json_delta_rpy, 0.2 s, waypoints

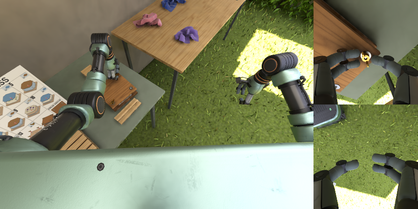R 429 -443 115, 0 0 -100, 97 -24 0, 24, tips 0 -22 129, 12 19 130, -12 20 131. L 636 230 63, 0 0 -100, 99 -16 0, 20, tips 0 19 129, 12 -19 130, -12 -18 130. Base. Camera 117 -3 683, 45 -1 -89, -3 -100 0

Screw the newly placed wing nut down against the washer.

{"right": {"position": {"x": -0.1, "y": -0.3, "z": -0.1}, "rotation": {"roll": -0.1, "pitch": 0.0, "yaw": 0.5}, "thumb": {"thumb_x": 0.0, "thumb_y": 0.1, "thumb_z": 0.0}, "index": {"index_x": 0.0, "index_y": -0.2, "index_z": -0.6}, "middle": {"middle_x": 0.0, "middle_y": -0.3, "middle_z": -0.1}}, "left": {"position": {"x": 0.2, "y": 0.1, "z": 0.8}, "rotation": {"roll": 0.1, "pitch": 0.1, "yaw": -1.3}, "grip": 0.06, "thumb": {"thumb_x": 0.0, "thumb_y": -6.4, "thumb_z": 0.0}, "index": {"index_x": 0.0, "index_y": 8.2, "index_z": 0.1}, "middle": {"middle_x": 0.0, "middle_y": 8.2, "middle_z": 0.1}}, "base": {"forward": -0.3, "left": -0.7, "turn_left": 0.0}}
